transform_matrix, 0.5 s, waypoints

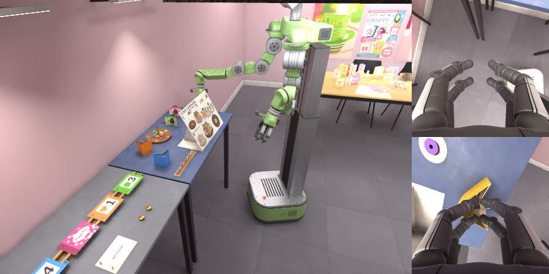R 609 -338 94, 0 0 -100, -5 -100 0, 0, tips 19 -8 146, 18 7 146, -18 5 146, -18 -10 146. L 319 463 234, 41 4 -91, -13 -99 -11, 25, tips 18 21 147, 18 -20 146, -18 -20 146, -18 20 146. Base. Camera 640 1578 952, -2 -85 -53, -100 5 -4
right matrix: 0.999 -0.052 -0.003 0.609 -0.052 -0.999 -0.002 -0.338 -0.002 0.002 -1.000 0.094; gripper: 0.000; thumb: 0.019 -0.008 0.146; index: 0.018 0.007 0.146; middle: -0.018 0.005 0.146; ring: -0.018 -0.010 0.146
left matrix: 0.903 -0.134 0.409 0.319 -0.166 -0.985 0.044 0.463 0.397 -0.108 -0.911 0.234; gripper: 0.025; thumb: 0.018 0.021 0.147; index: 0.018 -0.020 0.146; middle: -0.018 -0.020 0.146; ring: -0.018 0.020 0.146
base: 0.000 0.000 0.000

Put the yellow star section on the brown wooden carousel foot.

right matrix: 0.984 -0.178 0.005 0.608 -0.178 -0.984 -0.002 -0.344 0.005 0.001 -1.000 0.128; thumb: 0.019 -0.003 0.144; index: 0.018 -0.002 0.142; middle: -0.018 -0.001 0.143; ring: -0.018 -0.004 0.143
left matrix: 0.902 -0.134 0.410 0.319 -0.166 -0.985 0.045 0.463 0.398 -0.108 -0.911 0.234; index: 0.018 -0.020 0.147; middle: -0.018 -0.020 0.147; ring: -0.018 0.020 0.147
